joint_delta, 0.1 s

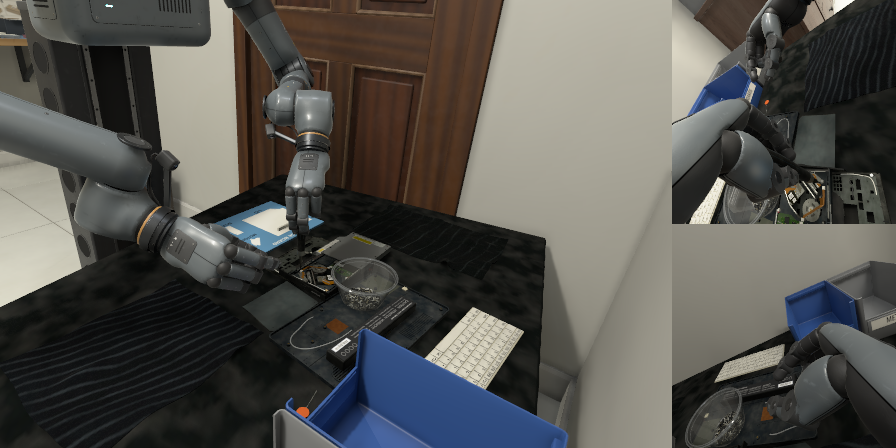R joints 28 62 -70 110 143 27 -8, 514 -105 642, 30 81 -50, 94 -34 1, 8, tips 17 29 123, 25 64 125, 6 44 75, -13 40 67. L joints 8 39 -47 116 31 -53 -4, 445 58 622, 5 2 -100, -53 85 -1, 8, tips 16 -34 123, 24 -57 124, 6 -59 124, -14 -43 56. Torso joints 527. Base. Camera 883 -468 960, -50 74 -44, 81 59 7

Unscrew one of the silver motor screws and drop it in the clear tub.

R500499500499500500500501t500500500i500500500m500500500r500500500 L567548478485662520359492t505465483i498520490m500519490r500500500 B500500500
